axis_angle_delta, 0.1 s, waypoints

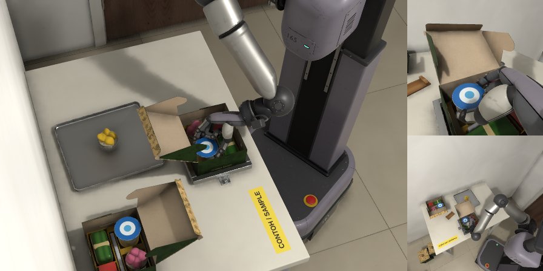R 489 3 53, 70 5 -71, 13 -99 6, 29, tips 12 11 105, 12 68 106, 5 37 56, -8 35 50. Base. Camera 1173 498 1311, -46 -34 -82, -64 77 4

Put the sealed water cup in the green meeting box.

position: 0.0 0.0 0.0; gripper: 3.1; thumb: 0.0 -0.2 0.0; index: 0.0 0.2 0.0; middle: 0.0 0.0 0.0; ring: 0.0 0.0 -0.1
base: 0.0 0.0 0.0
